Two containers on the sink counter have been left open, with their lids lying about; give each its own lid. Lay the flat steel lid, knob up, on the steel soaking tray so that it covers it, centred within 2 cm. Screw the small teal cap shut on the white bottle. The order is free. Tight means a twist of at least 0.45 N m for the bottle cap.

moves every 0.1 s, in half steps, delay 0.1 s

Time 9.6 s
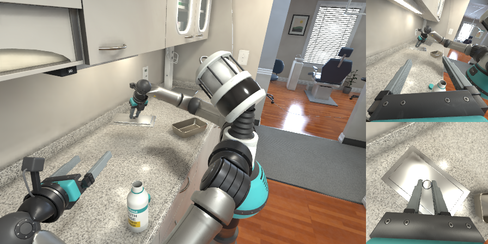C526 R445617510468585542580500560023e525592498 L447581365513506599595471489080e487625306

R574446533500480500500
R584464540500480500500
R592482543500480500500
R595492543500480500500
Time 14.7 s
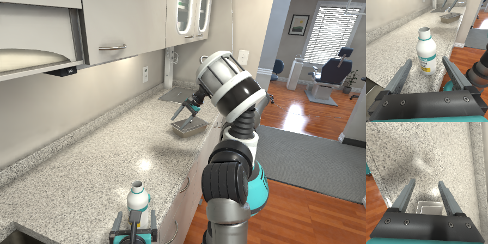C526 R496623491446584495427456552060e594581500 L475627360488536593599500513080e537646308

R453492406527450496500
R456494406527450496500
R462502405526452493500
R469510403525456492500
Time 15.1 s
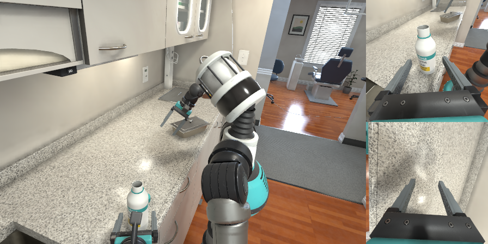C526 R487621470451587493413452510060e569587507 L475627360488536593599500513080e537645308

R473518402523456491500e365514499
R479526401523458488500
R481530401522460487500
R484530401520460485500
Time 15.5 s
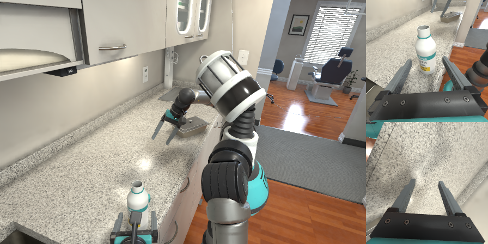C526 R481625449460592495412460472060e538590504 L475627360488536593599500513080e537645308

R484530401517460483500
R484530401515462482500
R484530401514462480500
R487530400511464481500
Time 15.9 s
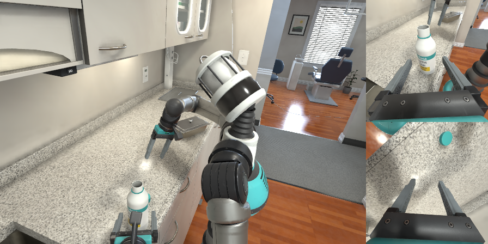C526 R478632427474596498421477443060e512591488 L475627360488536593599500513080e537645308

R487530403510464479500e423498414
R488530409507464480500e437484416
R491532424504468480500e454486427
R492534444503474481500
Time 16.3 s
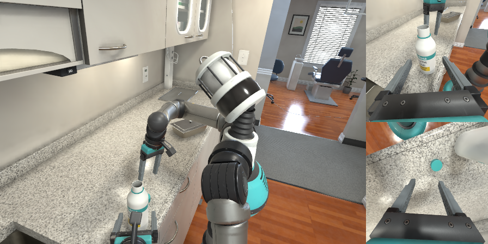C526 R475639407490600500437494422060e497589470 L475627360488536593599500513080e537645308

R497530466499480486500
R500522484498486490500
R501512496
R500504500
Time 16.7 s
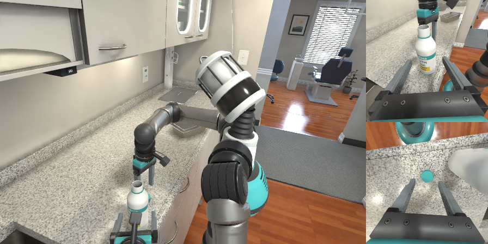C526 R474645401500600500448500414060e495592465 L475627360488536593599500513080e537646308

hold
hold
R500508500500500500493 L499504507
R501516498 L497508519
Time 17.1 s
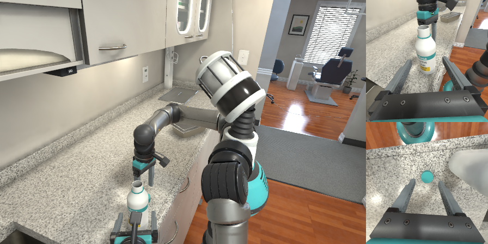C526 R474645401500600500448500415060e495592465 L475628361488536593599500513080e537646308

R503526500 L494512535
R503534500 L493518546
R503538500 L491522555
R501534498 L489522556
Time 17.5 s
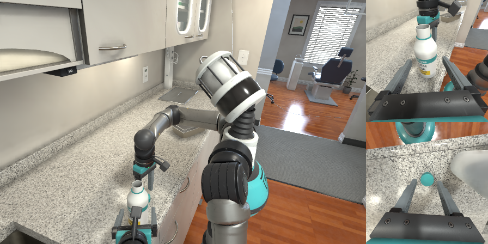C526 R475651400500600500448500414053e495596465 L474631369488536593599500513080e536648312

R500524500 L491518548
R500514500500500500460 L495514537
R500508500500500500460 L498510524
R500502500500500500460 L498504512
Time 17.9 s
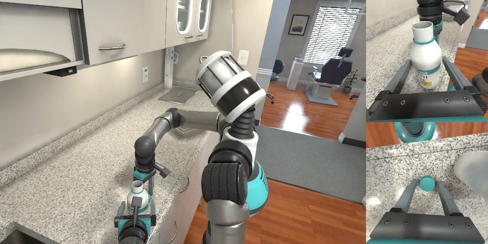C526 R475656400500600500448500414048e496598465 L472635379488536593599500513080e535650315

R500500500500500500460 L499502504
R500500500500500500490
R500500500500500500490
R500500500500500500490 L500500500500498500460
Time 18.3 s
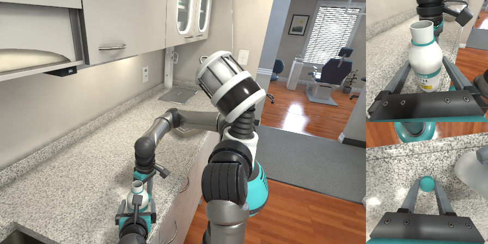C526 R475656400500600500448500414037e496598465 L472635380488536593599500513080e535650316

L500500500500498500460
L500500500500500500460
L500500500500500500460
L500500500500500500490
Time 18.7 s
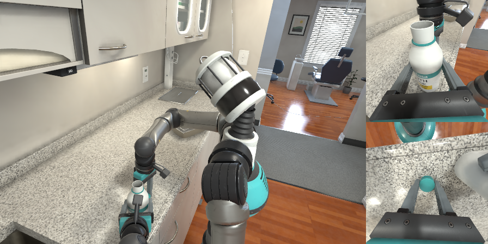C526 R475656400500600500448500414037e496598465 L472635380488536593599500513064e535650316

L500500500500500500490
L500500500500500500490
hold
hold
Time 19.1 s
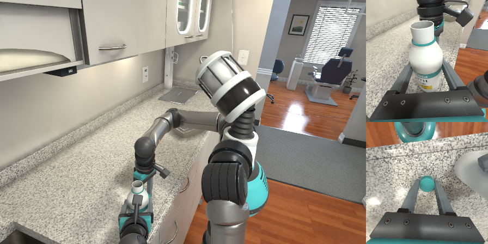C526 R475656400500600500448500414037e496598465 L472635380488536593599500514064e535651316

hold
hold
R500492500499494502500
R498480499500486503500
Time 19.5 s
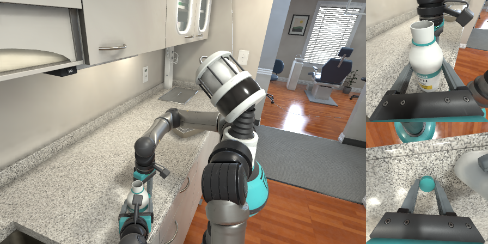C526 R475656400500600500449500414037e496598465 L472635380488536593599500514064e535651316

R498460496499476504500
R499442492498468506500
R499426489498462506500
R500414484498456506500
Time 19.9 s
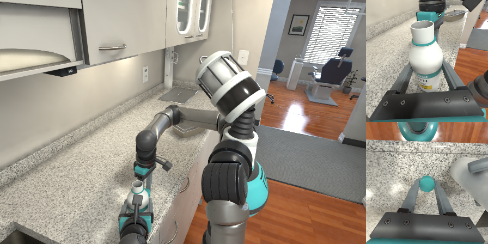C526 R475646399496600498467497406037e495591465 L472635380488536593599500514064e535650316

R500406482498454506500
R499404483498456509500
R497404482498456509500e501436490
R498406480501454508500e503428484
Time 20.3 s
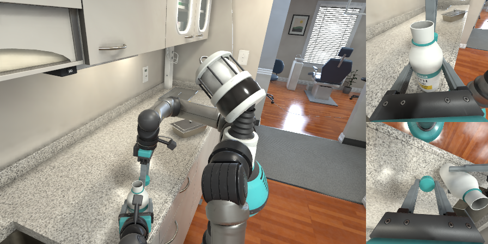C526 R474625395492600495501495400037e494578463 L472635380488536593599500514064e535650316

R499414473501454508500e502438478
R501424464499456510500
R499446452501456511500
R497470438502456510500
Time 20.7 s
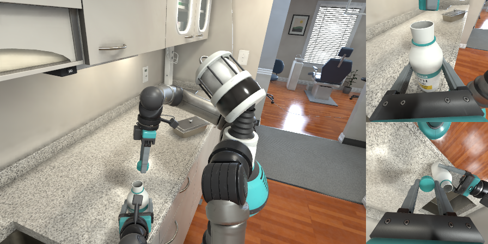C526 R474607389487599491535496406037e494567456 L472635380487536593599500514064e535650316

R497492435502460510500
R498506446501466511500
R498512465501474508500
R500510482500482503500
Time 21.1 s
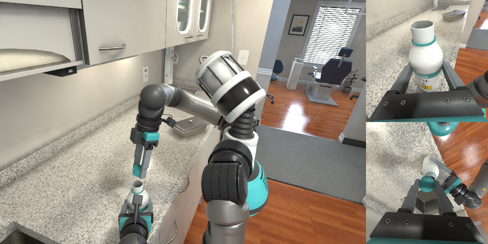C526 R474606376483598489561502420037e492567447 L472635380487536593599500514064e535650316

R500506494499492502500
hold
hold
R500500500
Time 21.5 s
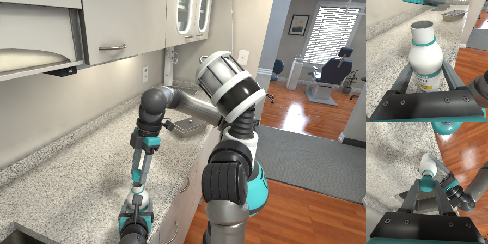C526 R474607375483598488565502424037e492567447 L472635380487536593599500514064e535650316

hold
R500504500
R503510500
R503512500
